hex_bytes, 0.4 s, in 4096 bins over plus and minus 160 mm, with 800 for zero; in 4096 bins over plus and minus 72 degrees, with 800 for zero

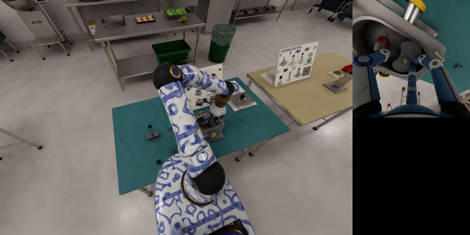R 234 670 460, 0 100 -1, 94 0 33, 31, tips 0 -49 146, 8 6 147, -8 8 148. Base. Head -20 54. Camera 808, 0 81 58, 100 0 0

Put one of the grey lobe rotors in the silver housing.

800815685800800800CA68008118017EF7F77F68127E87FD800802801800800
